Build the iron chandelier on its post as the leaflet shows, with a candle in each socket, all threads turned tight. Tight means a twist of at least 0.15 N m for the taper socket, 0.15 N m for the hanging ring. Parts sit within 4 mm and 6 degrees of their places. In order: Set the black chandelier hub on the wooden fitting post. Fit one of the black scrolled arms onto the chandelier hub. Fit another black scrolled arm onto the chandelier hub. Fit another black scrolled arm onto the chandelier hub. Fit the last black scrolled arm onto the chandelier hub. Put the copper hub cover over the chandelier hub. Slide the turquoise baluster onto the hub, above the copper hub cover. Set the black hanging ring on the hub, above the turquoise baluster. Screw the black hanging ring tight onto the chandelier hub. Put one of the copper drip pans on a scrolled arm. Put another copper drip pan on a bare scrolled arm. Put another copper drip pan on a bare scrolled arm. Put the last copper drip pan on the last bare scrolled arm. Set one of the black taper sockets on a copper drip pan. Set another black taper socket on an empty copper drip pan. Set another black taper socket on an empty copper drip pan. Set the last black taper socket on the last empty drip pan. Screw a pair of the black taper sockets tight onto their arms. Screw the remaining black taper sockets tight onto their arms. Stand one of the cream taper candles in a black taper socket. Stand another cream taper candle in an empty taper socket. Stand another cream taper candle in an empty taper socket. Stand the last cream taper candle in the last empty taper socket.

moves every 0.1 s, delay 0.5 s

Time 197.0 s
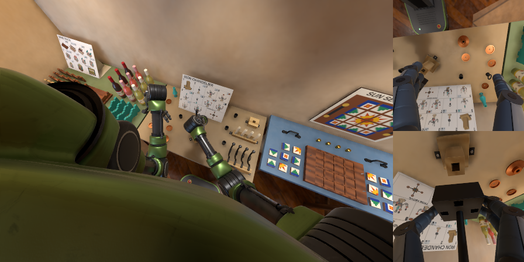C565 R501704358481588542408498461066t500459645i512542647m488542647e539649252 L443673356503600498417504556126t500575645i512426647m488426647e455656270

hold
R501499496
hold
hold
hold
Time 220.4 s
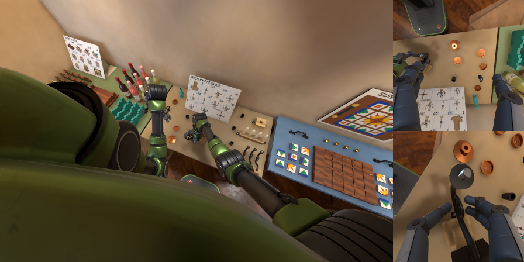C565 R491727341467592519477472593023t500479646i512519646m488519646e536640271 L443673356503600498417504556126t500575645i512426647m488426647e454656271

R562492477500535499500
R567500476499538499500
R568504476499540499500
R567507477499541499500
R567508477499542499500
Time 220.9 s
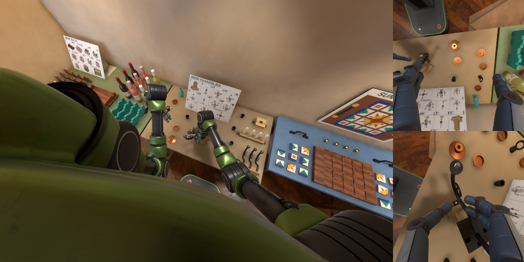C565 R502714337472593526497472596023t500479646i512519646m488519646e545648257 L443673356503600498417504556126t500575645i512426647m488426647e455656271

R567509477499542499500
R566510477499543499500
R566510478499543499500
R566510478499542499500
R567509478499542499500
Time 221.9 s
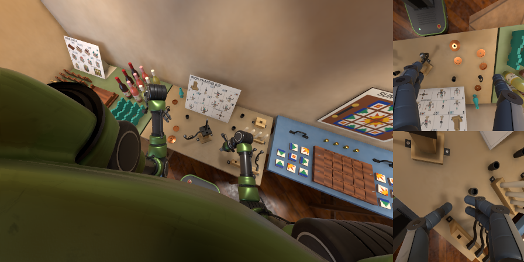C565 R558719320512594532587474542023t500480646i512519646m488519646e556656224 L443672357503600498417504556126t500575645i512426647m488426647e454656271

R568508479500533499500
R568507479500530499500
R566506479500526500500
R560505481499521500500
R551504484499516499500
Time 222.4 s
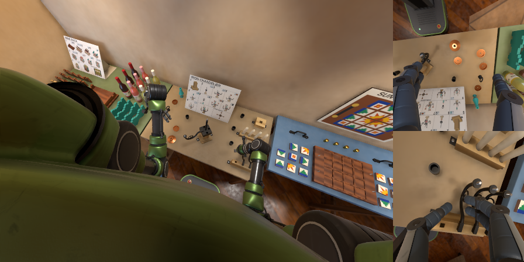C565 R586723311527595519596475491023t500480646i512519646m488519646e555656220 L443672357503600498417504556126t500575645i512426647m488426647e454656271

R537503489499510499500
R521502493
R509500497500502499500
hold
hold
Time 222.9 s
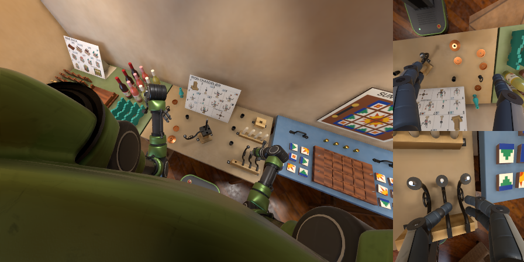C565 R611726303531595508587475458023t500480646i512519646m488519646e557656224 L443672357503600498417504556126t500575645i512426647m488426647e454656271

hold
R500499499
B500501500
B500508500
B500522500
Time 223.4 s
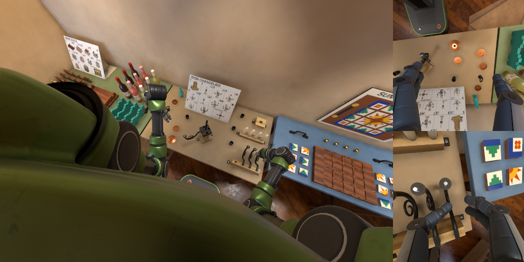C565 R617726302532595506585474454023t500480646i512519646m488519646e558656225 L443672357503600498417504556126t500575645i512426647m488426647e454656271

B500536500
B500546500
B500550500
B500547500
B500538500
B500524500
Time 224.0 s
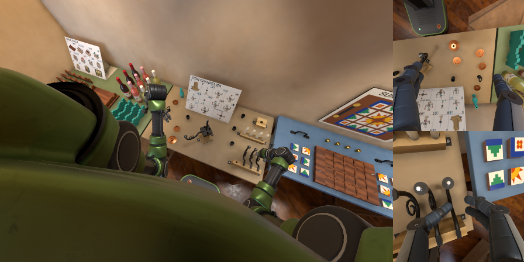C565 R615727303531595507585475454023t500480646i512519646m488519646e552656228 L441672357502600498417503556126t500575645i512426647m488426647e448656274

B500509500
hold
hold
hold
hold
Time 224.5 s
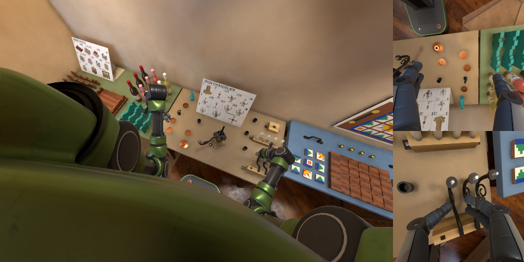C565 R619726301533594506585473454023t500479646i512519646m488519646e561656224 L445673356504600498417505556126t500575645i512426647m488426647e457656270

hold
hold
hold
hold
hold
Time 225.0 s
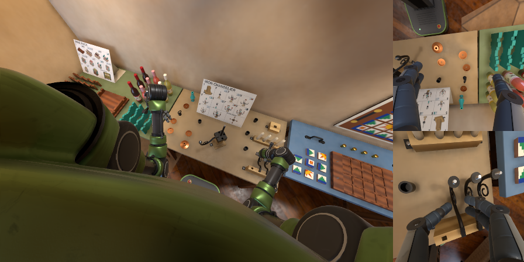C565 R616727302532595506585475454023t500480646i512519646m488519646e556656226 L442672357503600498417503556126t500575645i512426647m488426647e452656272

hold
hold
hold
R499500499
R499508498
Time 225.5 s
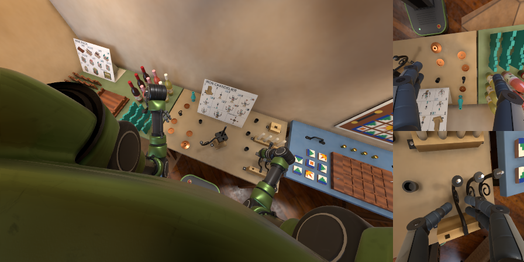C565 R617726302532594506585474454023t500480646i512519646m488519646e558656225 L443672357503600498417504556126t500575645i512426647m488426647e454656271

R500516496
R500520497
R499519500
R498513501
hold
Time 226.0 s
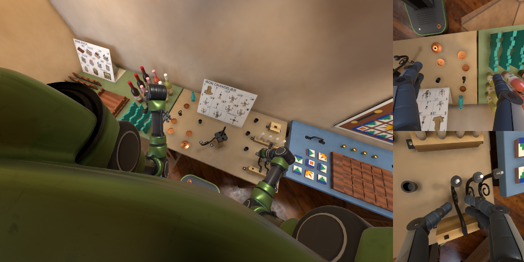C565 R617726302532594506585474454023t500480646i512519646m488519646e558656225 L443672357503600498417504556126t500575645i512426647m488426647e454656271

R499502500
hold
R500500499
hold
hold
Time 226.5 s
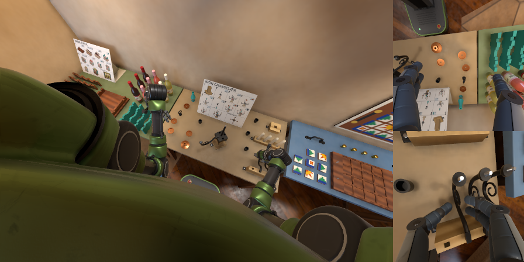C565 R616734302532595506585474454023t500480646i512519646m488519646e559656226 L443672357503600498417504556126t500575645i512426647m488426647e454656271

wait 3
R503509499501501501500
R505519499
R507527499
R506529499
R505528499
R504524500
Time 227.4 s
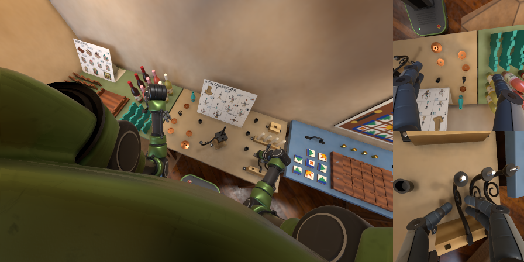C565 R617735302532595506585474454023t500480646i512519646m488519646e559656227 L443672357503600498417504556126t500575645i512426647m488426647e454656271

R502517500
hold
hold
hold
hold
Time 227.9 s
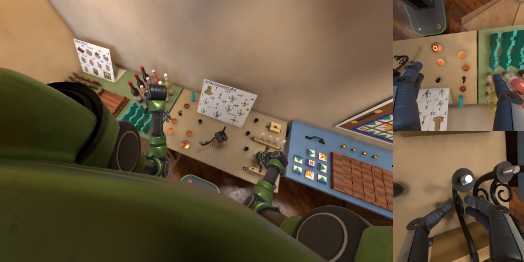C565 R619746302531595507585475453023t500480646i512519646m488519646e563655231 L443672357503600498417504556126t500575645i512426647m488426647e454656271

Rt500505500i500497501m500497501
Ri500496501m500496501
Rt500505500i500495500m500496500
Rt500506500i500494500m500494500
Rt500505500i500494500m500494500
Rt500505500i500494500
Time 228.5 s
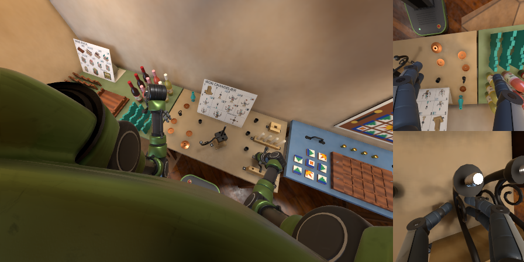C565 R619748302531595507585475453022t500480646i512519646m488519646e564655232 L443672357503600498417504556126t500575645i512426647m488426647e454656271

Rt500506500i500494500m500494500
Rt500506500i500494500m500494500
Rt500505500i500494500m500494500
Rt500504498i500495498m500497498
Rt500512493i500489494m500491495
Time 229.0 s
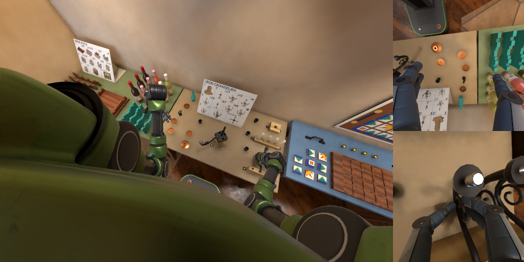C565 R619748302531595507585475453006t500488646i512511647m488512647e564655232 L443672357503600498417504556126t500575645i512426647m488426647e454656271

Rt500520488i500483490m500486492
Rt500520488i500482490m500484492
R500499499i500481490m500484492
R500498499
R500494499t500516491i500483492m500486493
R500489499t500512494i500486494m500490495
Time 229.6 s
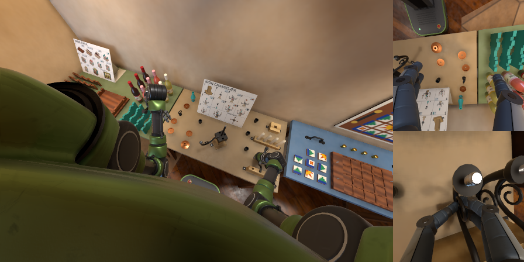C565 R619748302531595507585475453000t500494644i512507647m488506646e564655232 L443672357503600498417504556126t500575645i512426647m488426647e454656271

R499481499
R499475499t500513493i500485493m500489495
R499473499t500516492i500484492m500487494
R499475499t500518490i500482491m500485493
R499482499i500481490m500484492
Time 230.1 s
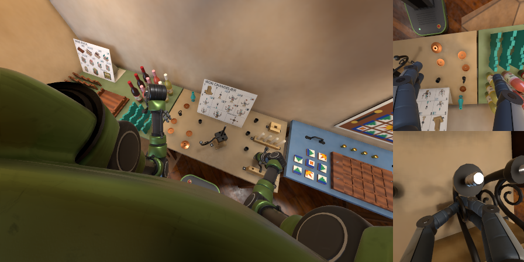C565 R619748302531595507585475453000t500495644i512507646m488506646e563655231 L443672357503600498417504556126t500575645i512426647m488426647e454656271

R500489499
hold
hold
hold
R492492511
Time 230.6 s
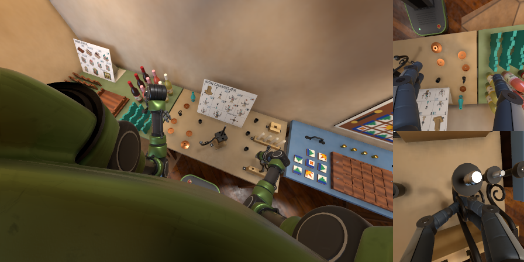C565 R619739302531595507585475453000t500495644i512506646m488506646e561656228 L443672357503600498417504556126t500575645i512426647m488426647e454656271

R484484523
R475476538
R468473547
R464472553
R461473555
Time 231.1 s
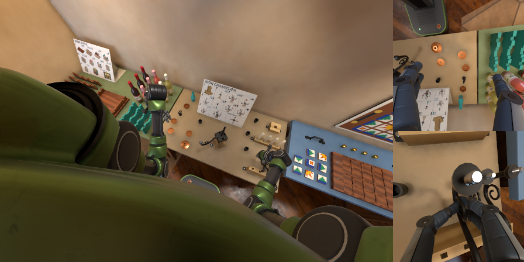C565 R619737302531595507585475453000t500495644i512506646m488506646e561656228 L443672357503600498417504556126t500575645i512426647m488426647e454656271

R460474556500499501500
R458475555500498500500
R457477555501495500500
R455479555502491500500
R453482554502487500500
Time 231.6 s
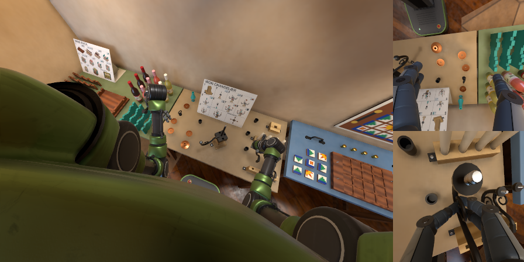C565 R607727321532595506585475453000t500495644i512506646m488506646e562655235 L443672357503600498417504556126t500575645i512426647m488426647e454656271

R452484553503483500500
R450487551503480500500
R447489549504478500500
R444492545504476500500
R441495541504475500500
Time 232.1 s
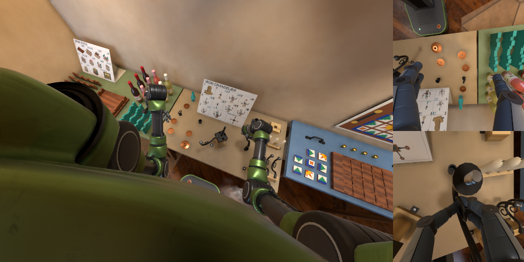C565 R589718344532594510588475460000t500495644i512506646m488506646e563652249 L443672357503600498417504556126t500575645i512426647m488426647e454656271

R437499533504474500500
R434502526504475500500
R432506513504477501500
R434508502504480501500
R444509492503484501500
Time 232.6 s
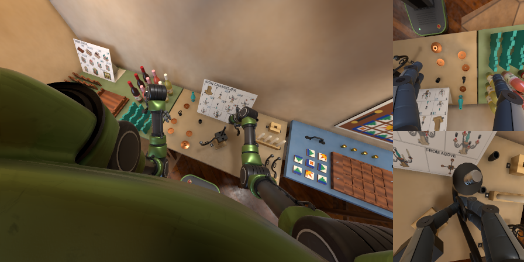C565 R567715364527593523596475488000t500495644i512506646m488506646e560646264 L443672356503600498417504556126t500575645i512426647m488426647e454656271

R457508487502489501500
R474505489
R487502492
R496500496500499500500
hold
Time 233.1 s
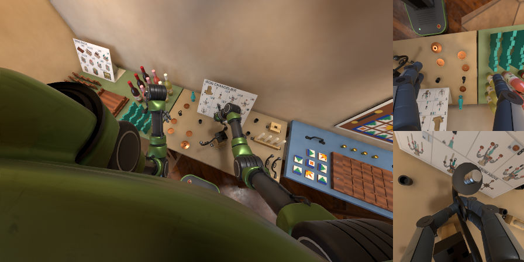C565 R541718371518592535595475517000t500495644i512506646m488506646e553643269 L443673356503600498417504556126t500575645i512426647m488426647e454656270

hold
hold
hold
hold
hold
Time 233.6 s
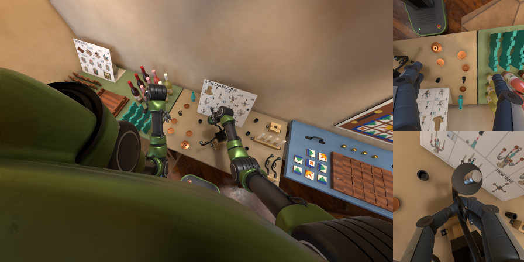C565 R534719368516592537594475522000t500495644i512506646m488506646e551644267 L443673356503600498417504556126t500575645i512426647m488426647e454656271

hold
R501503498
R502507498500501500500
R502507498
R501505498t500517491i500481489
R500504498
R500503498
R500503499
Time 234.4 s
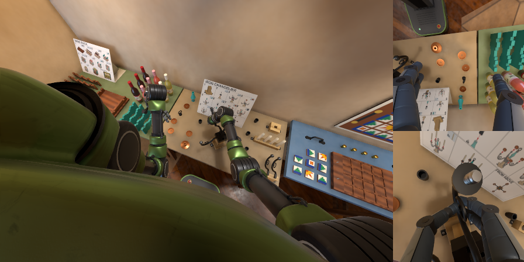C565 R534720368516592537594475522000t500495644i512506646m488506646e551644268 L443673356503600498417504556126t500575645i512426647m488426647e454656271

R501503499
R501503499
R501504498
R500505499499500500500
R500507499
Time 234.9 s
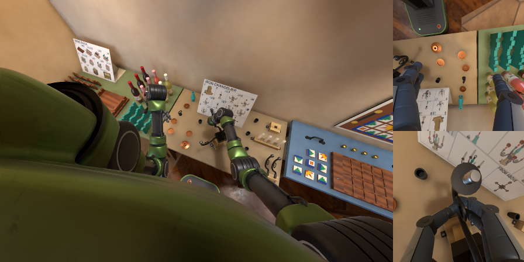C565 R534723368516592536595475521000t500495644i512505646m488506646e551644268 L443672356503600498417504556126t500575645i512426647m488426647e454656271

R500509499498500499500
R500510498498500499500
R500510498498500499500
R500509498498500499500
R501507499498500499500
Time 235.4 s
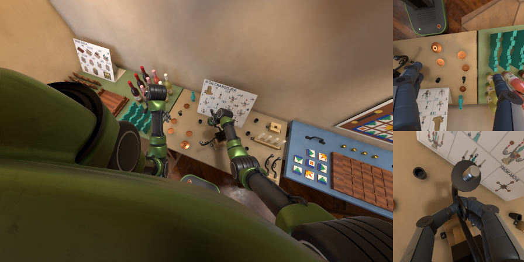C565 R534725368516592536595475521000t500495644i512505646m488506646e551643270 L443673356503600498417504556126t500575645i512426647m488426647e454656271

R501505498
R501503499499500500500
R500500499
hold
hold
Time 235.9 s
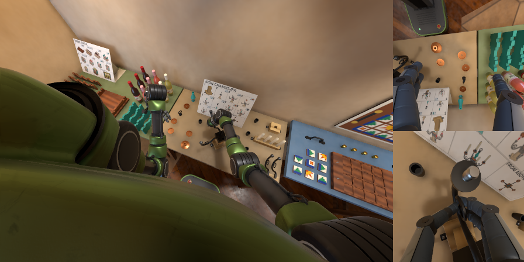C565 R534730368518593533594474522000t500495644i512505645m488506646e550640274 L443673356503600498417504556126t500575645i512426647m488426647e454656271

hold
Ri500483491m500483491
R501499498t500509496i500491496m500491496
Rt500500501i500499500m500499500
Rt500498500i500501500m500502500
Rt500497500i500503500m500503500
Rt500497499i500504499m500504499
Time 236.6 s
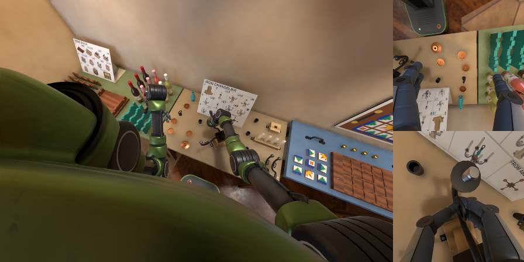C565 R534731368518593532594475522000t500495644i512505645m488506646e550639275 L443673356503600498417504556126t500575645i512426647m488426647e454656271

Rt500492500i500509500m500508500
Rt500488500i500511501m500512500
hold
Rt500494500m500505500
Ri500503500
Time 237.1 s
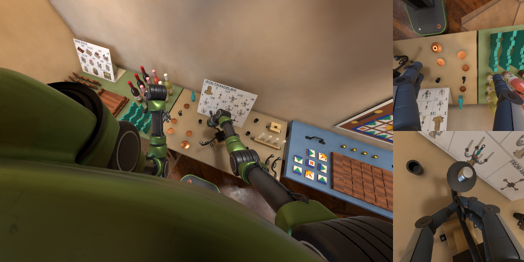C565 R534731368518593532594475522001t500491645i512508646m488509647e550639275 L443673356503600498417504556126t500575645i512426647m488426647e454656271

R500493498
R499482496
R498471494
R497464493
R497457491
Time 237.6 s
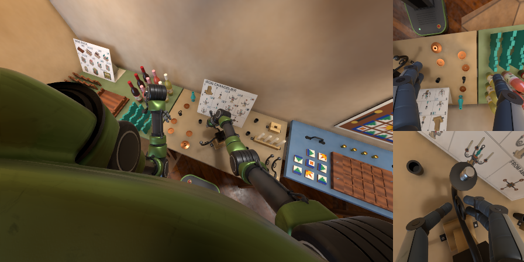C565 R534731368518593532594474522022t500479645i512518647m488520647e550639275 L443673356503600498417504556126t500575645i512426647m488426647e454656271

R498449491
R502440490
R507435488
R515432485
R522433482
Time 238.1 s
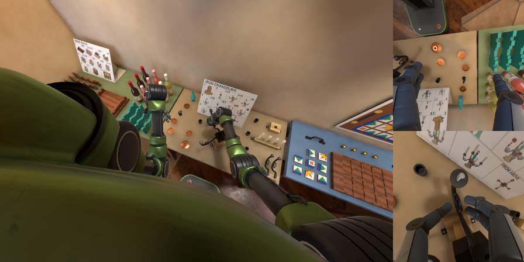C565 R533720366518593532594475522023t500479645i512519646m488520647e550644268 L443672356503600498417504556126t500575645i512426647m488426647e454656271

R530438477
R537444473499502500500
R545453469499504500500
R551462466499507499500
R556472463499510499500
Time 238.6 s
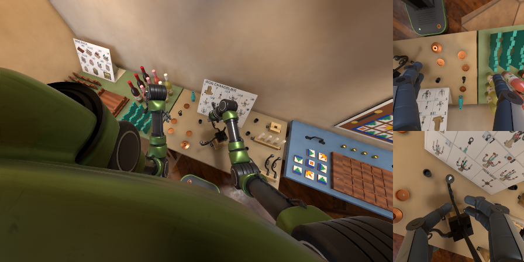C565 R536695362517593533594475522023t500479645i512519646m488520647e552647262 L443673356503600498417504556126t500575645i512426647m488426647e454656271

R559482462499512500500
R561492461499514500500
R562501461500515500500
R560508461499515499500
R558515460498515499500
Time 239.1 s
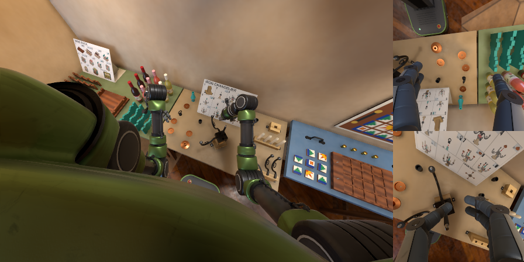C565 R554676350520593531595475516023t500479645i512519646m488520647e557650254 L443673357503600498417504556126t500575645i512426647m488426647e454656271

R556521460497514499500
R554527460497514500500
R553531461498514500500
R551535462498515500500
R549539463499515500500
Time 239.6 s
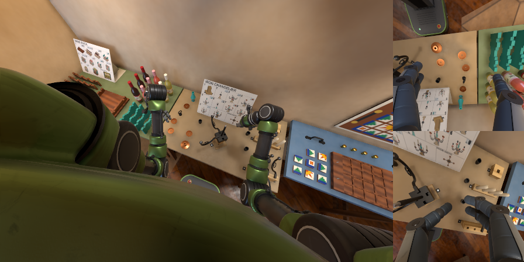C565 R579676334525593526597475497023t500479645i512519646m488520647e561654243 L443672357503600498417504556126t500575645i512426647m488426647e454656271

R547542465499514499500
R545546466499513499500
R542548468499512499500
R539551469499512500500
R536554471499511500500
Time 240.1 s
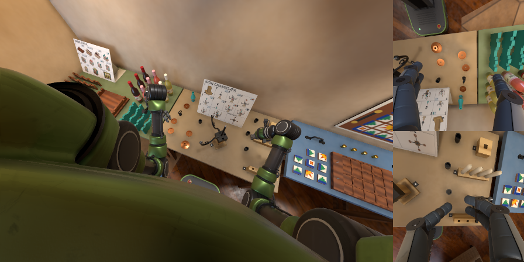C565 R601689319528594517594476478023t500479645i512519646m488520647e561655233 L443672357503600498417504556126t500575645i512426647m488426647e454656271

R533557472499510500500
R529559473499509499500
R525556476500507499500
R519551480500505499500
R513538486500504500500
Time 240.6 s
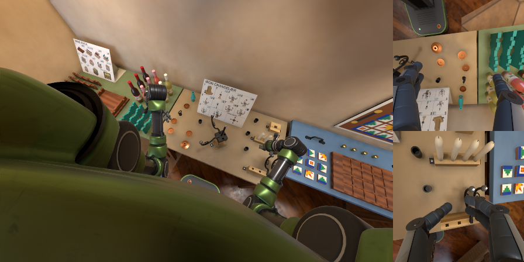C565 R618709306531595511589475462023t500479645i512519646m488520647e561656228 L443672357503600498417504556126t500575645i512426647m488426647e454656271

R507522492
R502509496
hold
hold
hold
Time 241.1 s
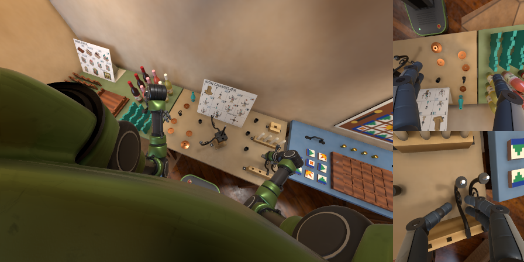C565 R628732297531595507585475454023t500479645i512519646m488520647e563655229 L443672357503600498417504556126t500575645i512426647m488426647e454656271

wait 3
R501510500
R503520500
R504527500
R505528500
R504528500
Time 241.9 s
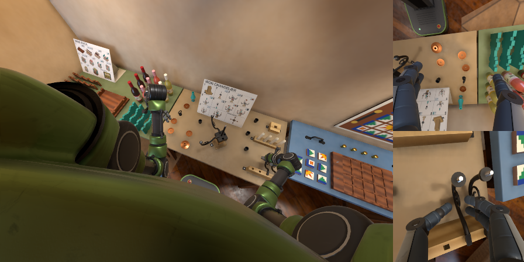C565 R629734297531595506585475453023t500479645i512519646m488520647e563655229 L443672357503600498417504556126t500575645i512426647m488426647e454656271

R503525500
R502516500
hold
R500502500
hold
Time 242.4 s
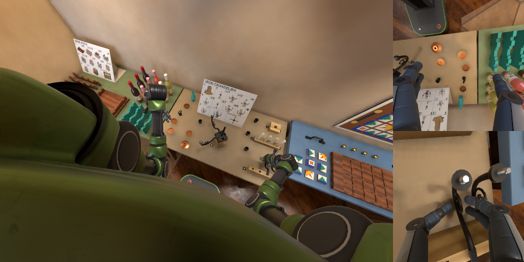C565 R630744297531595506585475453023t500479645i512519646m488520647e567655233 L443672357503600498417504556126t500575645i512426647m488426647e454656271

hold
hold
hold
Rt500503500i500496500m500496500
Rt500504500m500495500
Ri500495500
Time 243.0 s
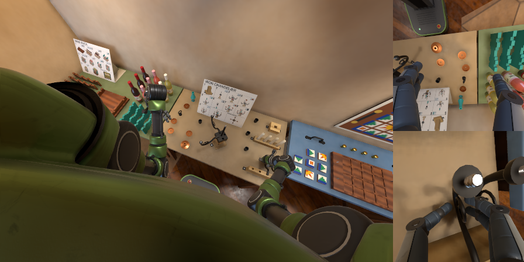C565 R631748297531595506585475453023t500479645i512519646m488520647e569654234 L443672357503600498417504556126t500575645i512426647m488426647e454656271

Rt500504500i500495500m500495500
Rt500504500i500495500m500495500
Rt500504500i500495500m500495500
Rt500504500i500495500m500495500
Rt500504500i500495500m500495500
Rt500504500i500495500m500495500
Rt500504500i500495500m500495500
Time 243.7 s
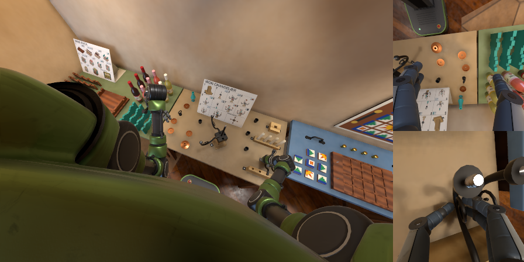C565 R631748297531595506585475453011t500485645i512513647m488513647e569654234 L443672357503600498417504556126t500575645i512426647m488426647e454656271

Rt500504501i500500499
Rt500503498i500496498m500497498
Rt500511494i500489495m500491495
Rt500518489i500482492m500485492
Rt500519489i500481491m500483491
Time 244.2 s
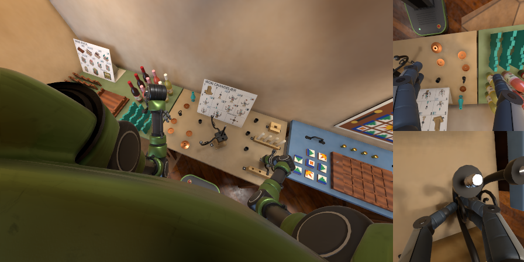C565 R631748297531595506585475453000t500490645i512508647m488507647e569654234 L443672357503600498417504556126t500575645i512426647m488426647e454656271

R500499499
Rt500514492i500484492m500486493
R500495499t500510495i500488494m500489495
R499489499
R499481499t500511495
R499474499t500513494i500487494m500488494
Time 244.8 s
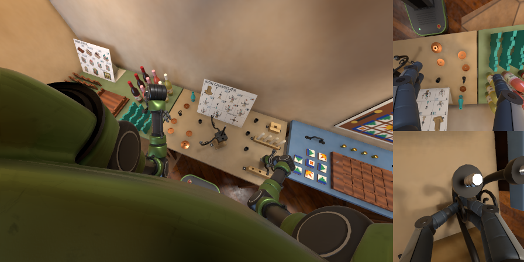C565 R631748297531595506585475453000t500494643i512506646m488504646e569654234 L443672357503600498417504556126t500575645i512426647m488426647e454656271

R499472499t500512494i500488494m500489494
R500474499t500511495m500490495
R500482499i500489495
Rt500513494i500487494m500488494
Rt500515492i500485493m500486493
Rt500517491i500484492m500484492
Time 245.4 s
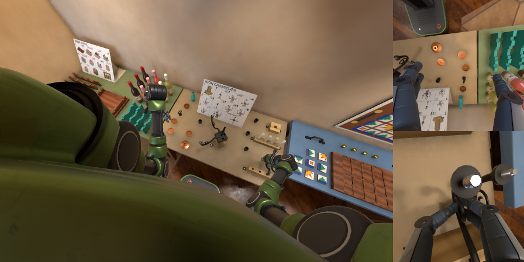C565 R631741297531595507585475453000t500493643i512505646m488504646e566655232 L443672357503600498417504556126t500575645i512426647m488426647e454656271

R499498499
Rm500484491
R495495504500502500500
R488489514500505499500
R479482525501510499500
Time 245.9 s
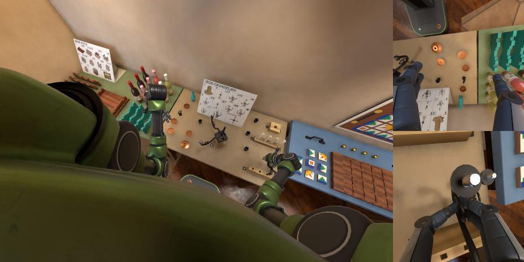C565 R631737297531595506585475453000t500493643i512505646m488504646e565655231 L443672357503600498417504556126t500575645i512426647m488426647e454656271

R470476535501516499500
R465472543502523498500
R462469547503528498500
R460468548504532497500
R459468549504535497500
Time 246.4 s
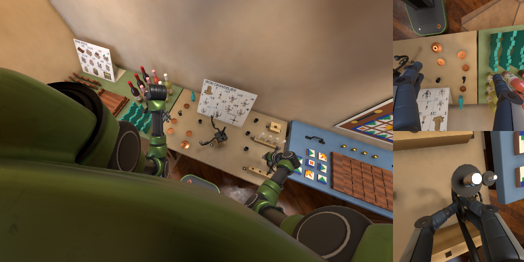C565 R628735301532595505582474449000t500493643i512505646m488504646e564655231 L443672357503600498417504556126t500575645i512426647m488426647e454656271

R460469548504534497500
R461469548503532497500
R465472543502526497500
R470476536502519498500
R478483524502512499500
